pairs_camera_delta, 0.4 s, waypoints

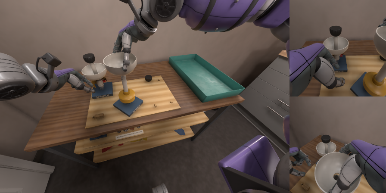R -93 -135 357, -42 75 51, -41 -66 63, 96, tips 14 -17 120, 22 111 121, 5 111 123, -13 108 121. L -222 -38 398, 46 39 80, 49 64 -59, 16, tips 15 -25 124, 15 -69 126, 7 -44 74, -10 -40 66. Base. Head -24 47. Camera 447, 0 -68 -73

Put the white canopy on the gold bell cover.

R: position x=+0 y=+8 z=+9 rotation rx=-0.2 ry=+0.0 rz=-0.1 thumb thumb_x=-1 thumb_y=+9 thumb_z=+2 index index_x=-1 index_y=-13 index_z=+4 middle middle_x=+0 middle_y=-8 middle_z=+1 ring ring_x=+1 ring_y=-6 ring_z=+2 | L: position x=+0 y=+0 z=+0 grip=+1 thumb thumb_x=+0 thumb_y=+0 thumb_z=+0 index index_x=+1 index_y=+0 index_z=+0 middle middle_x=+0 middle_y=+0 middle_z=-1 ring ring_x=+0 ring_y=+0 ring_z=+0 | base forward=+0 left=+0 turn_left=+0.0
